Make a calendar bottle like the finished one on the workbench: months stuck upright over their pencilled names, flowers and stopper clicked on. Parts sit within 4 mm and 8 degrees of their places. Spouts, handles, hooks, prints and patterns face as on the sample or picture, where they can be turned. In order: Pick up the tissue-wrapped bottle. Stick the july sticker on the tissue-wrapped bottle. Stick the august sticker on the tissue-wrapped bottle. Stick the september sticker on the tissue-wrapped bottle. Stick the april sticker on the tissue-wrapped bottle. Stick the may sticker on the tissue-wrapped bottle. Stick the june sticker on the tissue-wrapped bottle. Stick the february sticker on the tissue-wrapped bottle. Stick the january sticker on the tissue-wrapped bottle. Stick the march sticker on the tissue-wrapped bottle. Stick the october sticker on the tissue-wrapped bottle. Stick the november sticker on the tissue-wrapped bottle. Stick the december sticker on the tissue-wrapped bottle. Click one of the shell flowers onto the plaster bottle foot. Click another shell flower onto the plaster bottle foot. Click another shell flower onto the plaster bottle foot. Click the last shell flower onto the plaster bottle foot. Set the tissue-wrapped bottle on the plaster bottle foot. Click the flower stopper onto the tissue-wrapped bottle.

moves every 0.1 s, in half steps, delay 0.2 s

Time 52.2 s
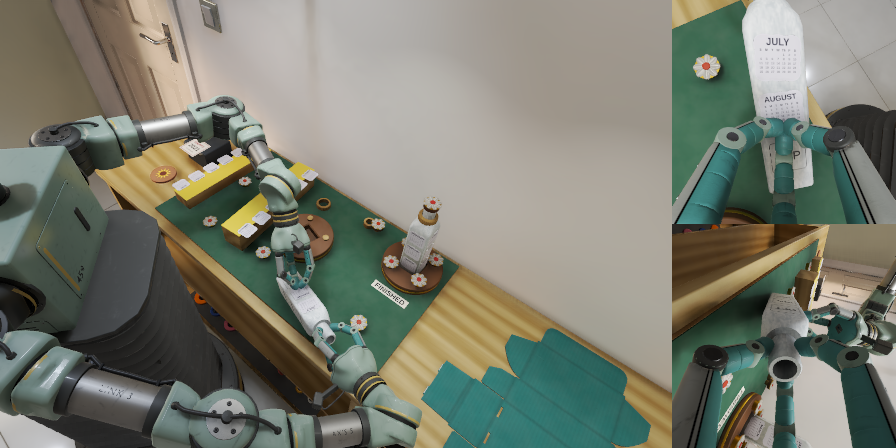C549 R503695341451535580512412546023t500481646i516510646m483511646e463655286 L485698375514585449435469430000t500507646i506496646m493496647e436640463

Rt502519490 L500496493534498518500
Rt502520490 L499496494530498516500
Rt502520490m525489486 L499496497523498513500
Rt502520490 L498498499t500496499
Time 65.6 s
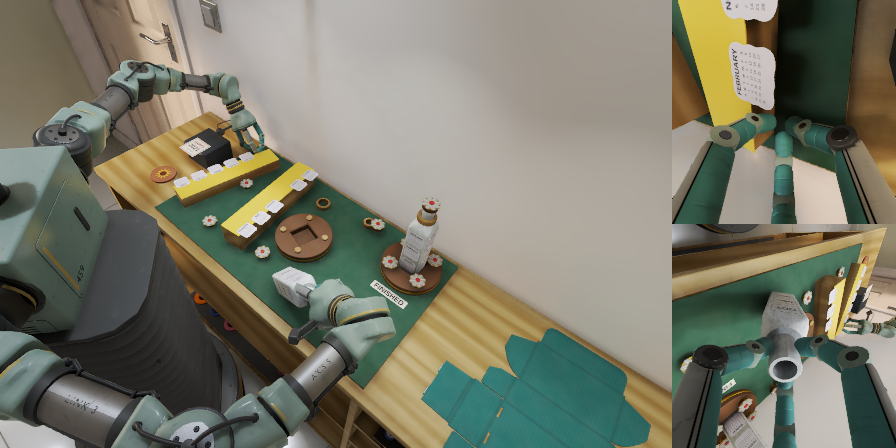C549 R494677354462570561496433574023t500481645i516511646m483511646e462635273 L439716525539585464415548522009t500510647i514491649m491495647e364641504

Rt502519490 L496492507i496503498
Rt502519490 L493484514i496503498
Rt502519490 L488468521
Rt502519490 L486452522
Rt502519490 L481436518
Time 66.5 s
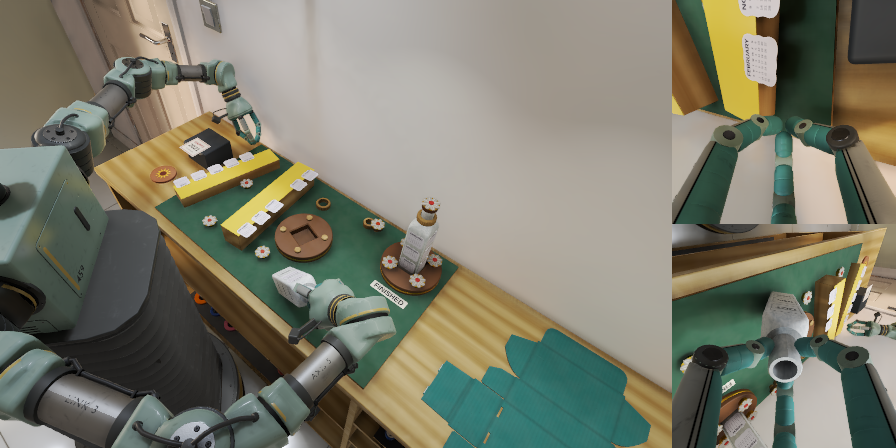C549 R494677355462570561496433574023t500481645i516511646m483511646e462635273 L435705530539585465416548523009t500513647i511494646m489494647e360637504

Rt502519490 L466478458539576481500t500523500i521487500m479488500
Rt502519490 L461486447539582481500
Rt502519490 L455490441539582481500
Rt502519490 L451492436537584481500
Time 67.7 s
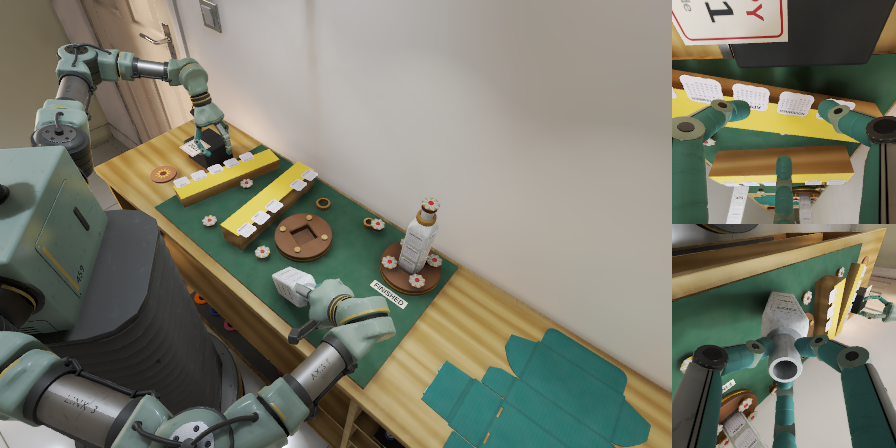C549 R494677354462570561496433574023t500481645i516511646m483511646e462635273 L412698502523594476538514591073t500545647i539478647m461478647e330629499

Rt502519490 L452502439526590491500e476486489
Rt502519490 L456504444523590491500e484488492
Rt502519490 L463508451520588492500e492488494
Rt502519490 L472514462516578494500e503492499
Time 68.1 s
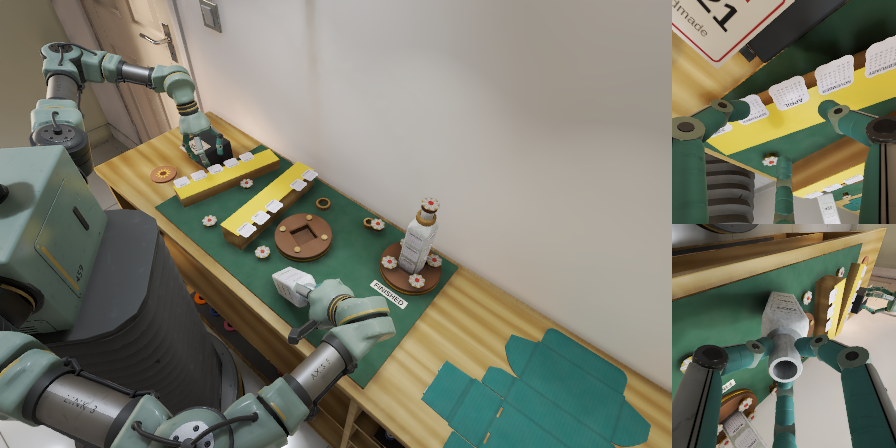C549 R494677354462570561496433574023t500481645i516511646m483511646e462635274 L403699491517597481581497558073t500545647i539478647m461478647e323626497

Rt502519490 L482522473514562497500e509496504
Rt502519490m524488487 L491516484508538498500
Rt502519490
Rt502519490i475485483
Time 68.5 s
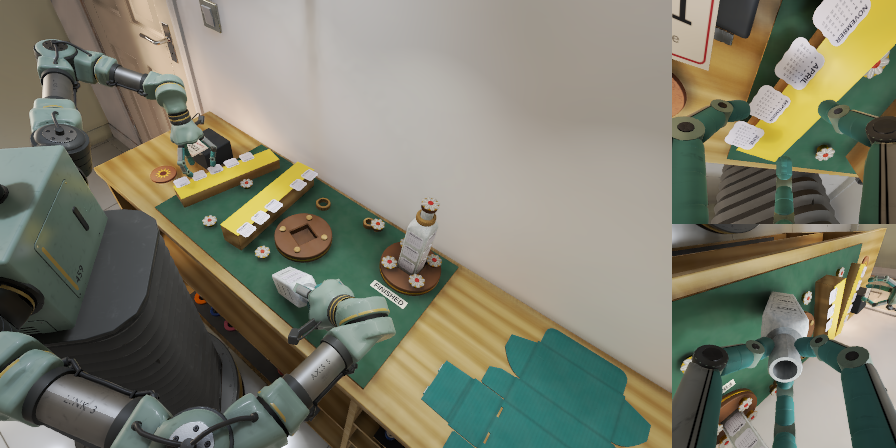C549 R494677354462570561496433574023t500481645i516511646m483511646e462635274 L398702485512598484598490516074t500545647i539478647m461478647e323625497

Rt502519490m524488486
Rt502519490 L497496498500500500500
Rt502519490
Rt502519490
Rt502519490 L498500499
Rt502519490 L497512501
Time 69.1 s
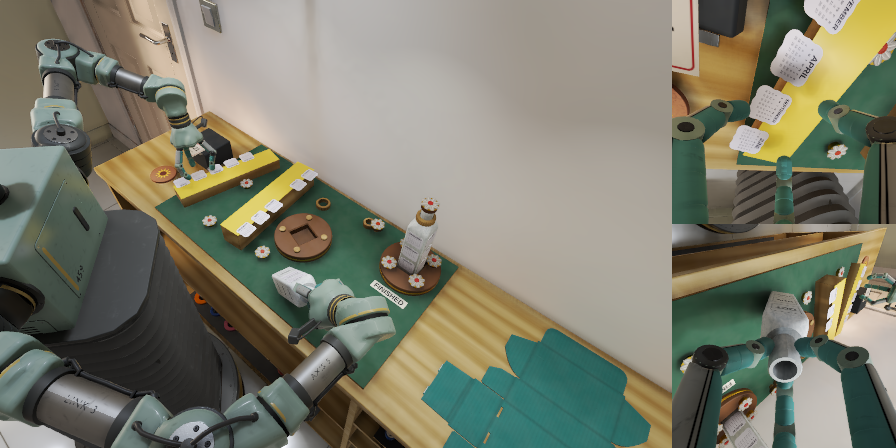C549 R494677354462570561496433574023t500481645i516511646m483511646e462635274 L398703484512598484599490512074t500545647i539478647m461478647e324625497

Rt502519490 L496528502500502500500
Rt502519490 L497536501
Rt502519490 L498534499
Rt502519490 L499524497
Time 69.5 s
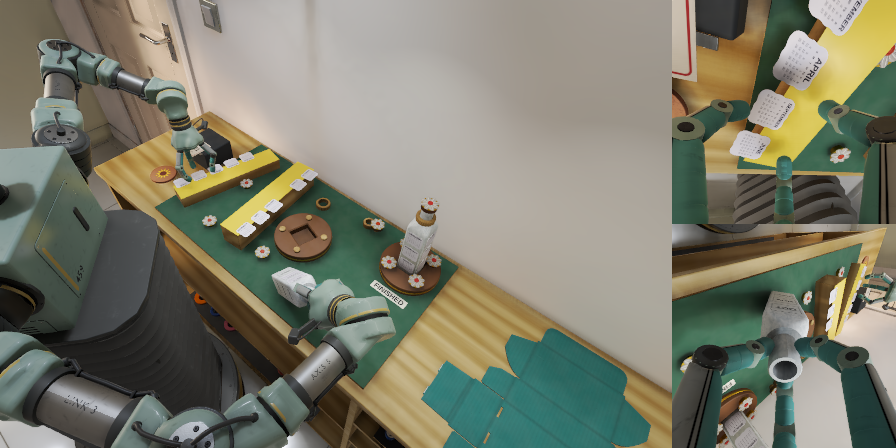C549 R494677354462570561496433574023t500481645i516511646m483511646e462635274 L398707485511598484599490511074t500545647i539478647m461478647e325625497

Rt502519490 L499512497
Rt502519490 L499504497
Rt502519490 L499500497
Rt502519490 Lt500497500i497502500m503501500
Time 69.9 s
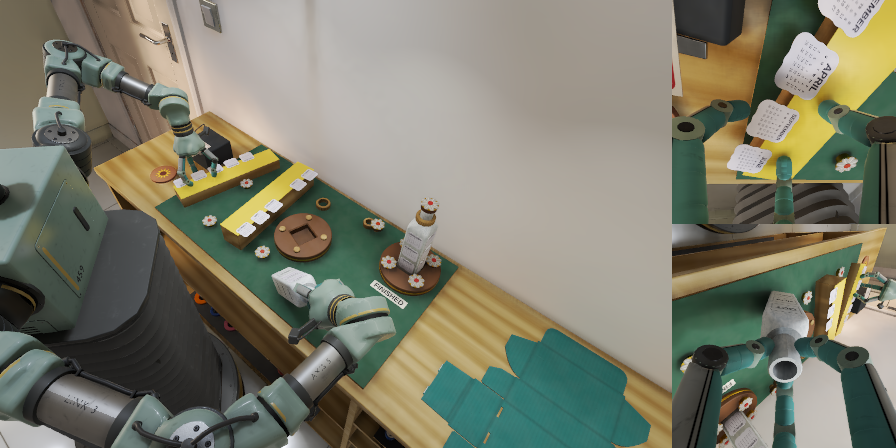C549 R494677354462570561496433574023t500481645i516511646m483511646e462635274 L398711485511598484599490511073t500545647i539478647m461478646e326626498

Rt502519490 L499500497t500496499i495503499m505502499
Rt502519490m525489486 Lt500496499
Rt502519490 Lt500496500i496502500m505503500
Rt502519490 L499498497t500497500m505503500
Rt502519490 L499496497t500496500i497501500
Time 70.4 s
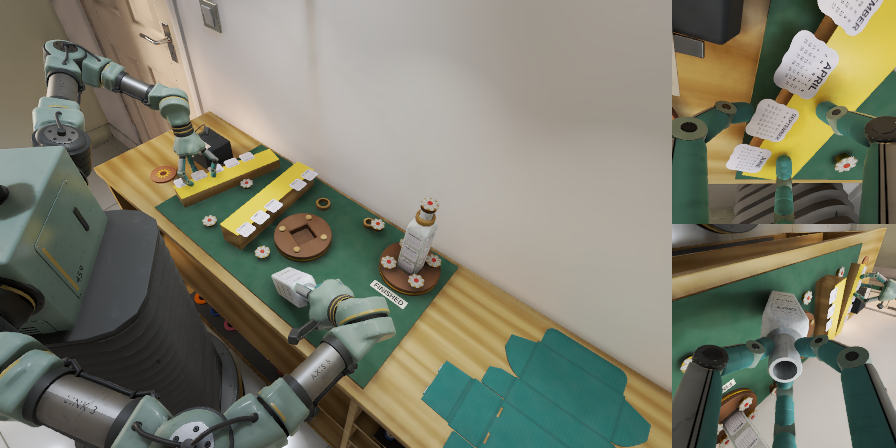C549 R494677354462570561496433574023t500481645i516511646m483511646e462635274 L398711484511598483599490511066t500542646i534480646m464479646e326626498

Rt502519490i476485484 L498494499i497502500m505503500
Rt502519490 L498490499503500499500t500496500i497502500
Rt502519490 L497488501t500497500i497502500m504502500
Rt502519490 L497488501503500502500t500496500i497502500m503502500
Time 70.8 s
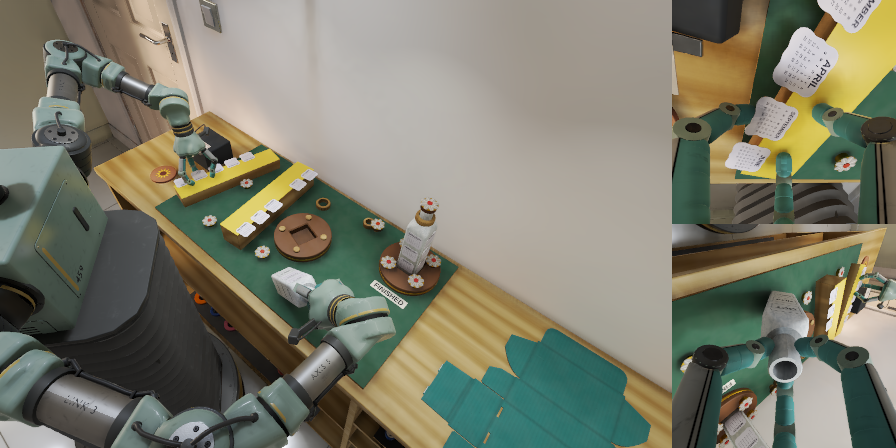C549 R494677354462570561496433574023t500481645i516511646m483511646e462635274 L398710484511598484599490511058t500538646i531482646m468482646e326626498

Rt502519490 L497490501m501501501
Rt502519490 L496492502m501501500
Rt502519490 L496496502502500501500t500497499i496502499m504502499
Rt502519490 L493498503t500498500i499500500m501501500
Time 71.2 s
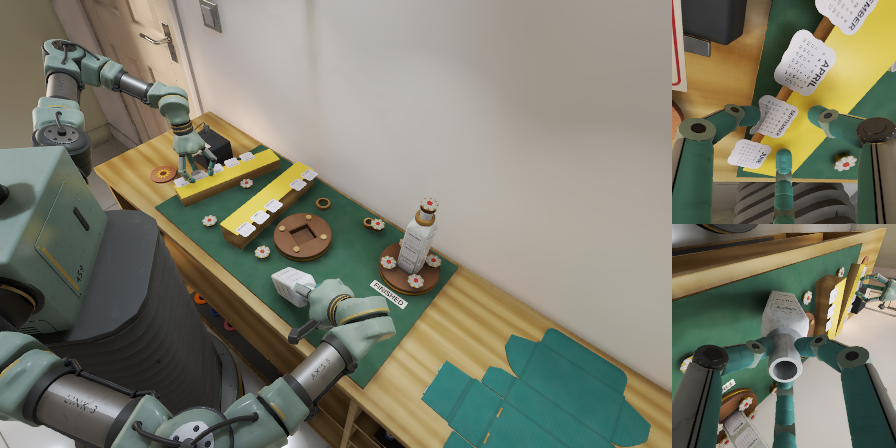C549 R494677354462570561496433574023t500481645i516510646m483511646e462635274 L398709485510598485599491511050t500534646i528484646m471483646e326625498

Rt502519490 L493498503503500502500t500497500i497502500m503502500
Rt502519490 L493498503t500499501i499501501m501500501
Rt502519490 L495498504503500502500t500496501i497502501m503502501
Rt502519490 L495498504t500496500i496502500m503502500
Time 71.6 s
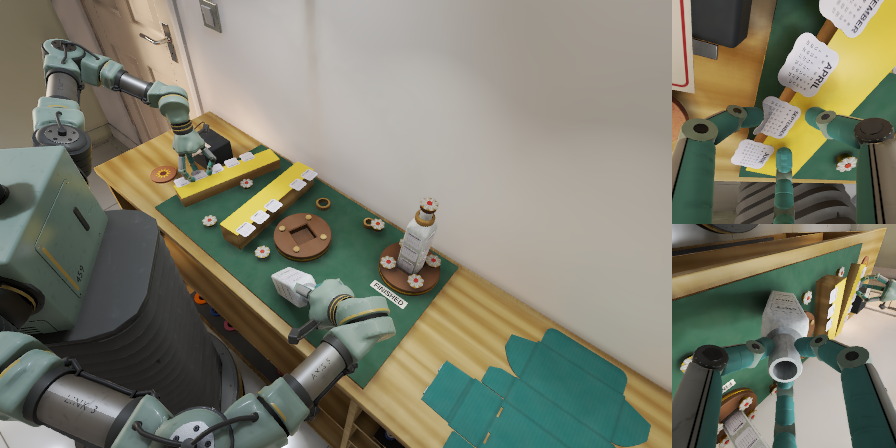C549 R494677354462570561496433574023t500481645i516510646m483511646e462635274 L397709486510599486599492511045t500531646i526485646m474485646e326625498

Rt502519490 L495498504504500501500t500495500i495502500m504502500
Rt502519490 L495498504t500494500i495502500m504502500
Rt502519490 L496498502t500495500i496502500m504502500
Rt502519490 L494498501502500501500t500495500i496503500m504502500
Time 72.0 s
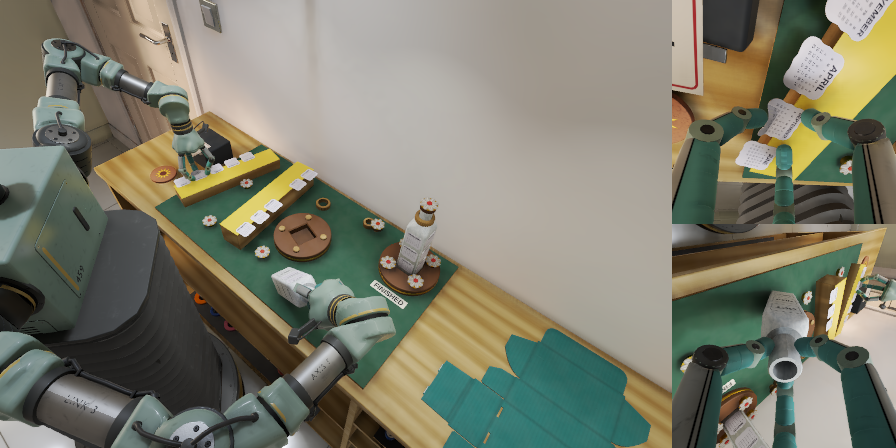C549 R494677354462570561496433574023t500481645i516510646m483511646e462635274 L397709487509599488599493510036t500526647i522487647m477487646e326625497

Rt502519490 L493498503t500495500i496503500m504502500
Rt502519490 L493498503503500502500t500495500i495503500m504502500
Rt502519490 L495496504503500502500t500495500i495503500m504503500
Rt502519490 L496496502505500503500t500495500i495503500m504503500
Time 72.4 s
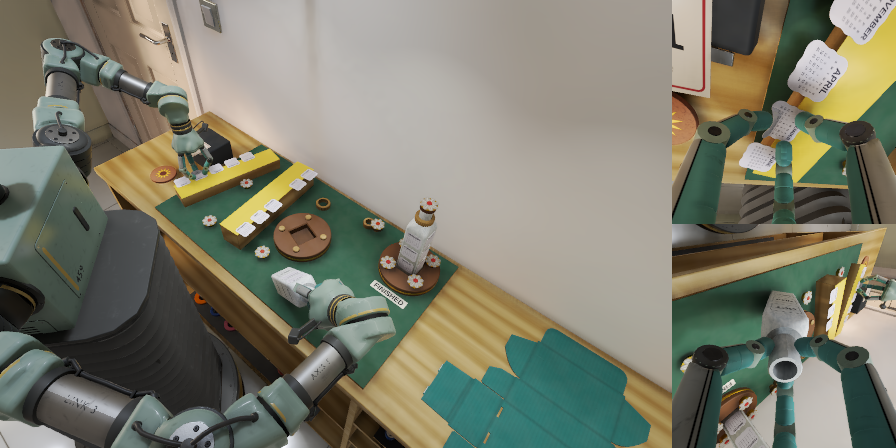C549 R494677354462570561496433574023t500481645i516510646m483511646e462635274 L396709488508599489599493510024t500519647i518490647m482489647e326625497

Rt502519491 Li496502500m504503500
Rt502519491 Lt500499499i498501499m501500499
Rt502519491 Lt500496498i495503497m505502498
Rt502519490m524488486 Li495503497m504502498
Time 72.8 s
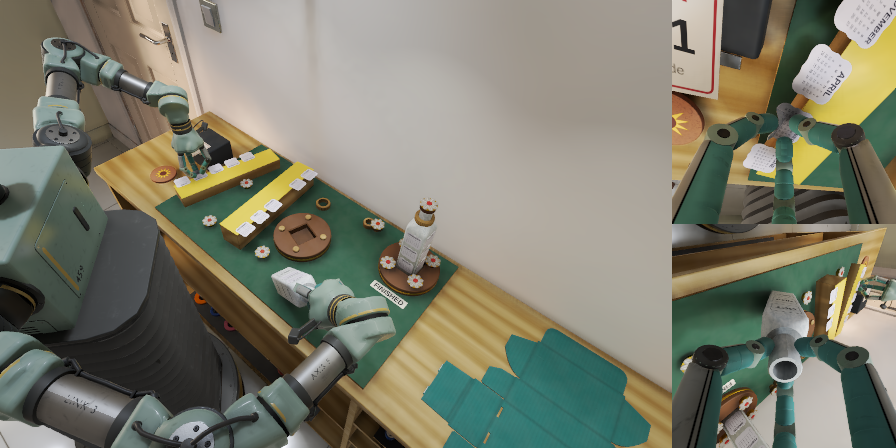C549 R494677354462570561496433574023t500481646i516511646m483511646e462635274 L396709488507599491599494510013t500514647i513493647m486492647e326624498

Rt502519490
Rt502519490 Lt500499500
Rt502519490
Rt502519490
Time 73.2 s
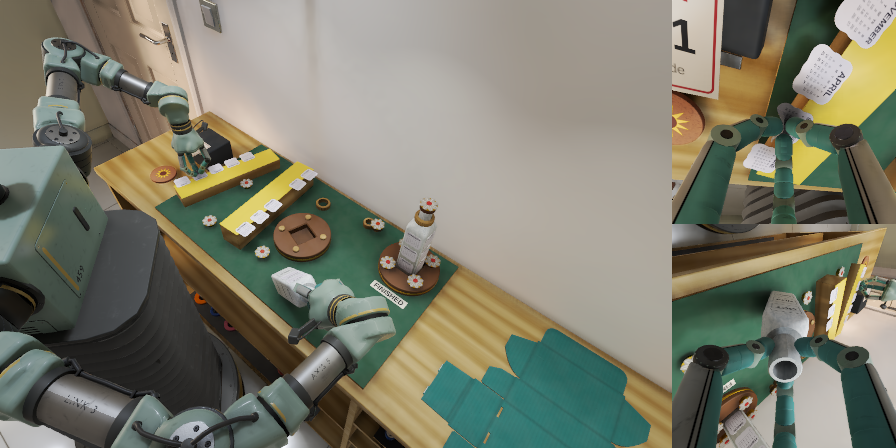C549 R494677354462570561496433574023t500481646i516511646m483511646e462635274 L396709488506599491599494510005t500511645i509495645m490494645e326624498

Rt502519490 L498492499
Rt502519490 L498484499
Rt502519490 L497472498i499500500
Rt502519490 L498460496
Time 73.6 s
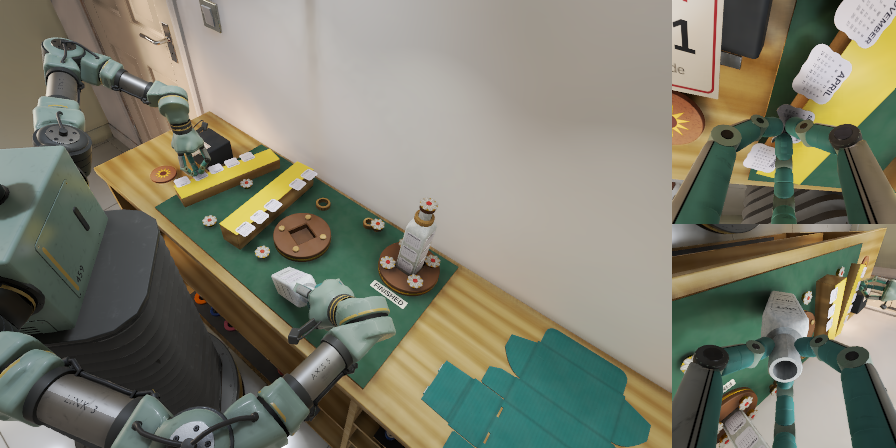C549 R494677354462570561496433574023t500481646i516511646m483511646e462635274 L396708489506599491599495510005t500510645i508496644m490494645e326624497

Rt502519490 L503444492497500498500e491500496
Rt502519490 L514426483490502493500e491502496
Rt502519490 L530424462481504489500e502508501
Rt502519490 L549438437474504485500e518518509
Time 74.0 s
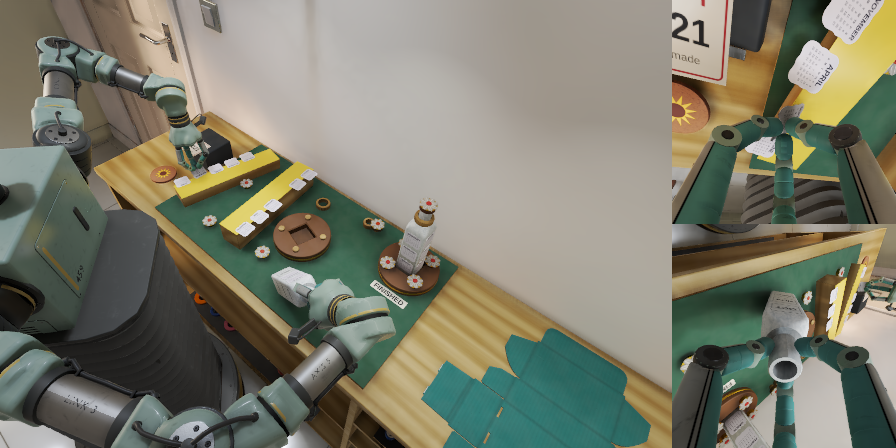C549 R494677354462570561496433574023t500481646i516511646m483511646e462635274 L397700487508599489599493510005t500510645i508495645m490494645e323623496

Rt502519490 L565458418472504484500
Rt502519490 L574472408473504482500
Rt502519490 L576482404475506483500
Rt502519490 L577486403475504483500
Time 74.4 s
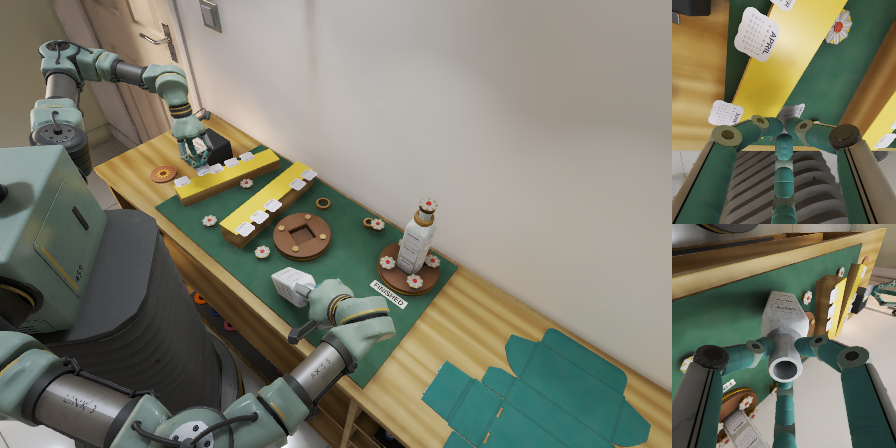C549 R494677354462570561496433574023t500481646i516511646m483511646e462635274 L407691474516595474599485509005t500510645i508495645m490494645e328627499

Rt502519490 L577488403475504483500
Rt502519490m525488486 L577490403477504484500
Rt502519490 L577492403478504483500
Rt502519490 L578492401478504483500
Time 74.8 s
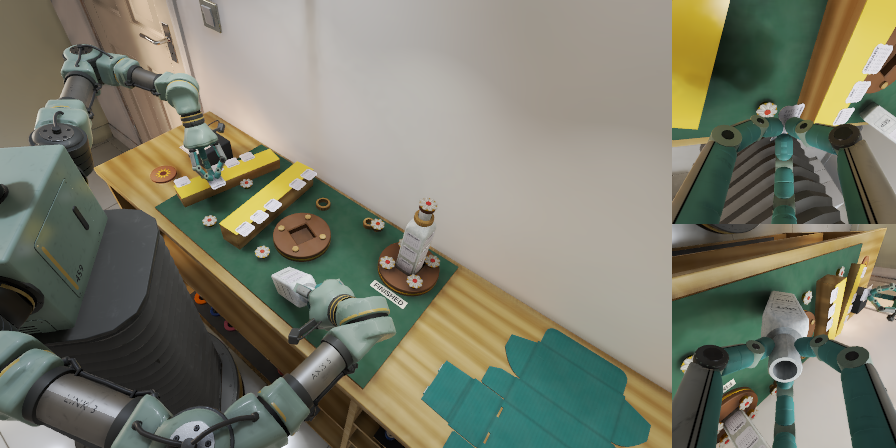C549 R494677354462570561496433574023t500481646i516511646m483511646e462635274 L422689457524588460597477509005t500510645i508495645m490494645e340630502

Rt502519490 L578494401478502483500
Rt502519490 L577494403478502486500
Rt502519490 L577496403478502486500
Rt502519490 L577496403480504484500
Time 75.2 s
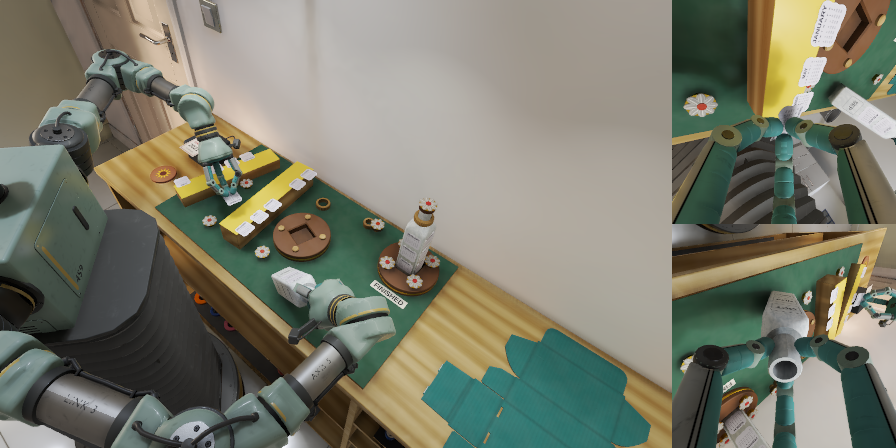C549 R494677354462570561496433574023t500481646i516511646m483511646e462635274 L436688439531579448595470511005t500510645i508495645m490494645e356635504

Rt502519490 L577498403478504483500
Rt502519490 L576498401478502483500e603536482
Rt502519490 L577500403476502482500e601534479
Rt502519490 L577502403476502482500e601540471
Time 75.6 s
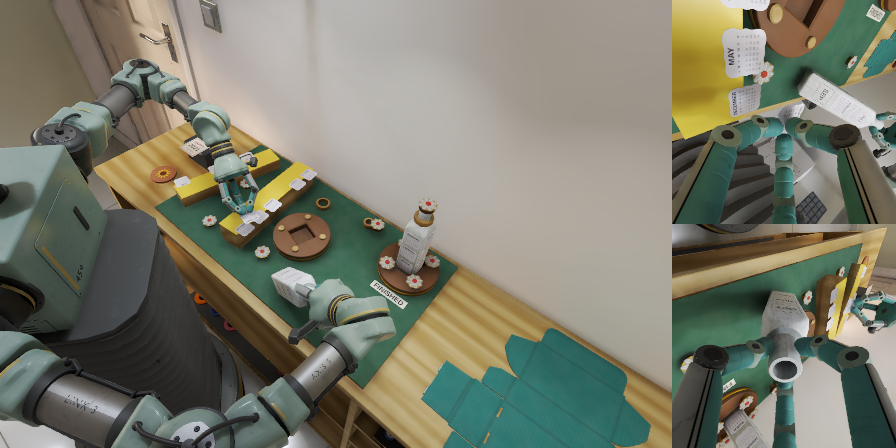C549 R494677354462570561496433574023t500481646i516511646m483511646e462635273 L451688422537568437592463513005t500510645i508495645m490494645e374641503

Rt502519490 L577506403475502481500
Rt502519490 L575510403475502481500
Rt502519490 L566518412475502481500
Rt502519490 L551528428479502481500
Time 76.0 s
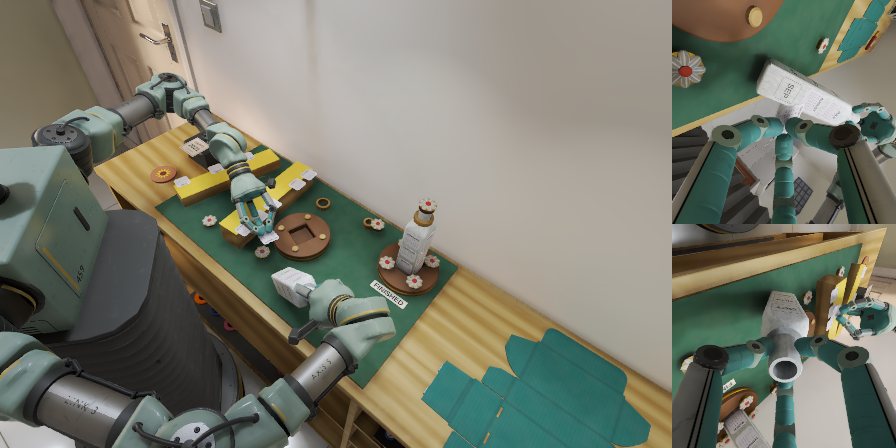C549 R494677354462570561496433574023t500481646i516511646m483511646e462635273 L465689404543554427587455518005t500510645i508495645m490494645e391649497

Rt502519490 L532530452484500487500
Rt502519490
Rt502519490
Rt502519490 L498498499
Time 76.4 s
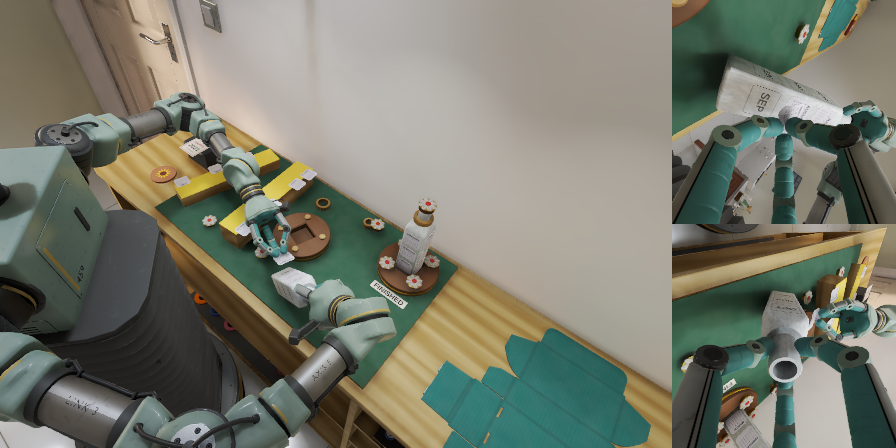C549 R494677354462570561496433574023t500481646i516511646m483511646e462635273 L473693394546542422584450522005t500510645i508495645m490494645e399658492

Rt502519490
Rt502519490
Rt502519490
Rt502519490
Rt502519490 L496498499
Rt502519490i476486484
Rt502519490
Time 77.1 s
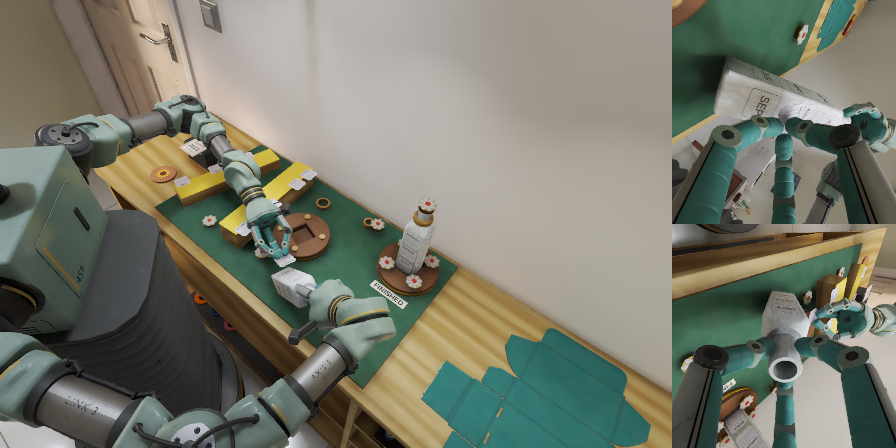C549 R494677354462570561496433574023t500481646i516511646m483511646e462635273 L473694394546542422584450523005t500510645i508495645m490494645e399658492

Rt502519490
Rt502519490
Rt502519490
Rt502519490 L497498498501500498500
Rt502519490 L493506488506506494500
Rt502519490 L490516479510510492500
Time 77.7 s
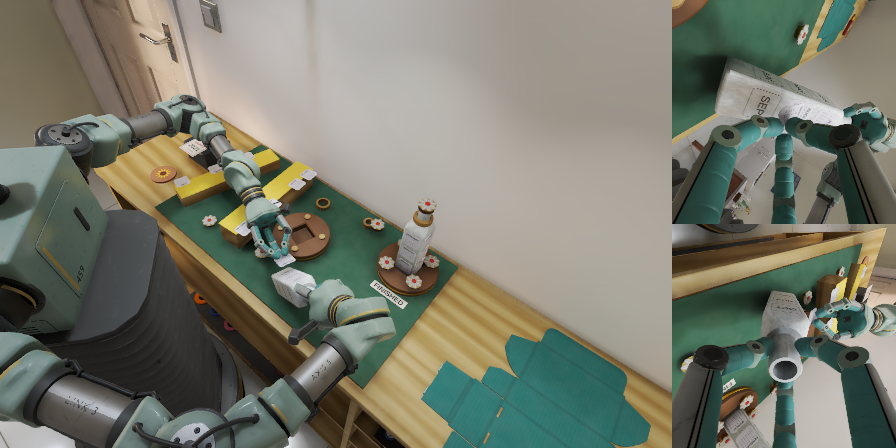C549 R494677354462570561496433574023t500481646i516511646m483511646e462635273 L473694394546542422583450522005t500510645i508495645m490494645e398658492

Rt502519490 L492524480516508498500
Rt502519490 L495526489520504506500
Rt502519490 L499522494527500513500
Rt502519490 L499520494530498516500
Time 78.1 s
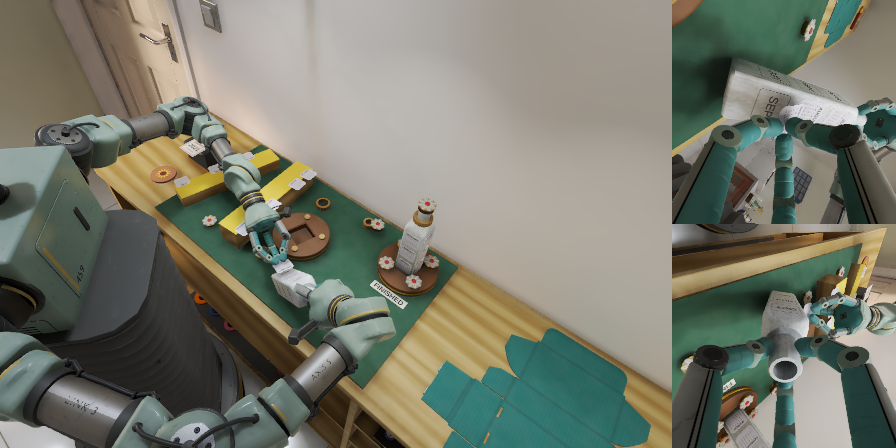C549 R494677354462570561496433574023t500481646i516511646m483511646e462635273 L472698392543548423584447514005t500510645i508495645m490494645e401659490

Rt502519490 L502516489532496514500
Rt502519490 L504512491528496512500
Rt502519490 L506506492519498508500
Rt502519490
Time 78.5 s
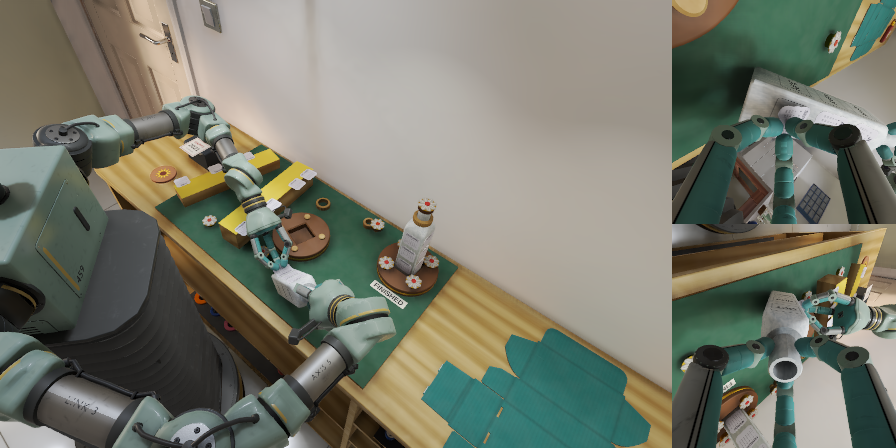C549 R494677354462570561496433574023t500481646i516511646m483511646e462635273 L472702391540564434588453507005t500510645i508495645m490494645e408656487

Rt502519490
Rt502519490m525488485
Rt502519490
Rt502519490
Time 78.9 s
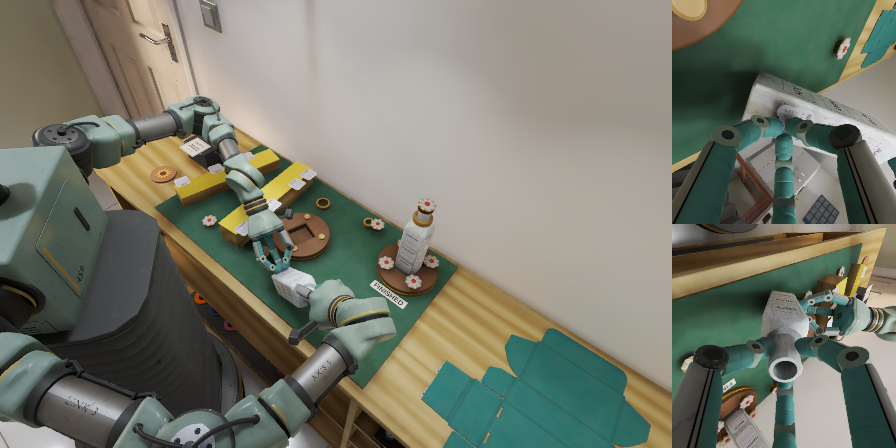C549 R494677354462570561496433574023t500481646i516511646m483511646e462635273 L473703391538567437589454505005t500510645i508495645m490494645e411655486

Rt502519490 L498500496503500502500
Rt502519490 L499502494507502504500
Rt502519490 L499504494508502506500
Rt502519490 L501502496507502504500
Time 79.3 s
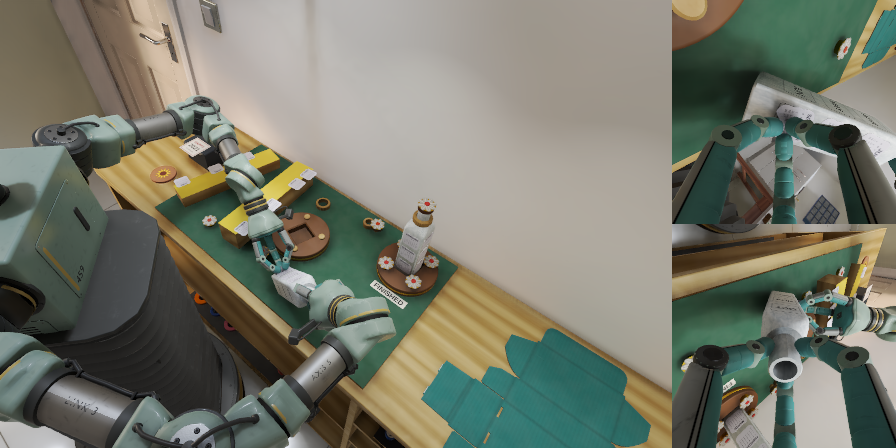C549 R494677354462570561496433574023t500481646i516511646m483511646e462635273 L473703390537569438589455504005t500510645i508495645m490494645e412655485

Rt502519490 L501502496
Rt502519490i476485484
Rt502519490
Rt502519490 L496498499
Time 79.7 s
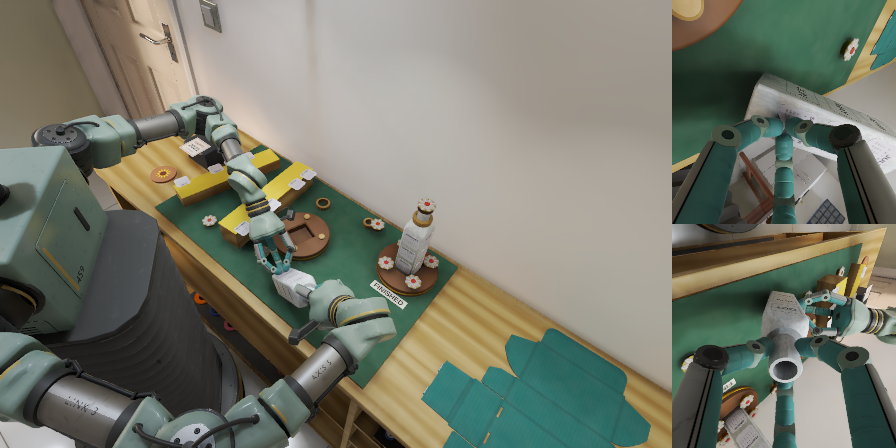C549 R494677354462570561496433574023t500481646i516511646m483511646e462635273 L473704390536571440590457502005t500510645i508495645m490494645e414654484

Rt502519490 L494494501e503492499
Rt502519490 L494492506
Rt502519490 L493494510
Rt502519490 L492498512
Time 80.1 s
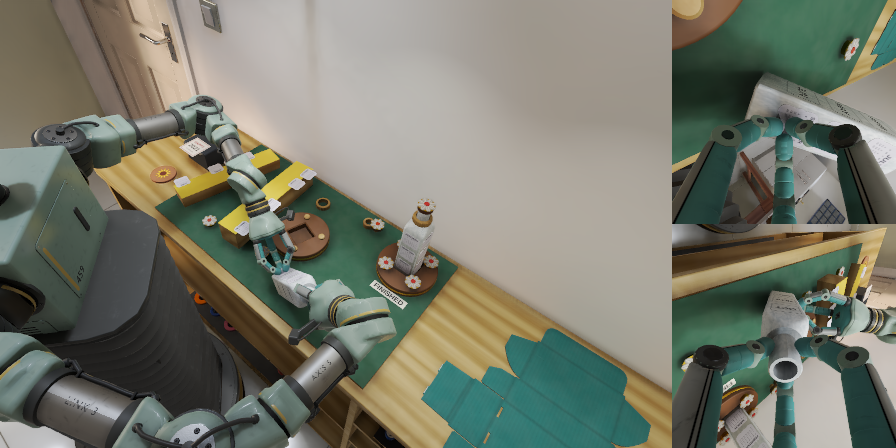C549 R494677354462570561496433574023t500481646i516511646m483511646e462635273 L473703390535572440590457502005t500510645i508495645m490494645e414653484

Rt502519490
Rt502519490 Lt500499500
Rt502519490
Rt502519490 Li498501499
